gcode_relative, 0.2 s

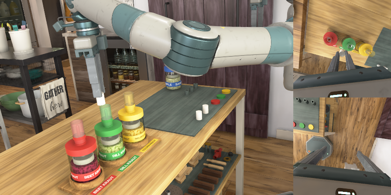R 348 -464 278, 0 0 -100, 0 -100 0, 128. L 545 594 269, -1 -2 -100, 43 -90 2, 23. Base. Camera -35 1207 532, 53 -78 -34, -84 -53 -10

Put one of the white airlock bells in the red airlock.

T2 G91 G1 X12.5 Y41.6 Z-5.8 A0.0 B0.0 C0.0 S14.2
